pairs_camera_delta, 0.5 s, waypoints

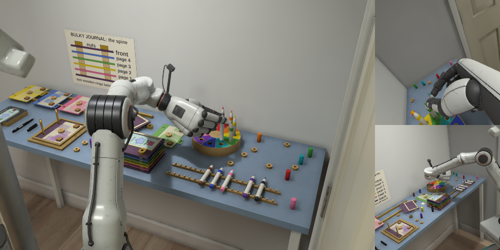R 114 -17 1313, 78 22 59, 44 47 -76, 0, tips 30 51 178, 31 79 175, 8 57 90, -14 54 83, -31 53 78. Base. Camera 811, 0 -86 -52

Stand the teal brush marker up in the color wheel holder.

position x=+0 y=+3 z=+2 rotation rx=+0.9 ry=+0.4 rz=-0.4 thumb thumb_x=+1 thumb_y=+6 thumb_z=-2 index index_x=-1 index_y=-4 index_z=-2 middle middle_x=+0 middle_y=-1 middle_z=+1 ring ring_x=+0 ring_y=+0 ring_z=+0 little little_x=+1 little_y=+0 little_z=+0
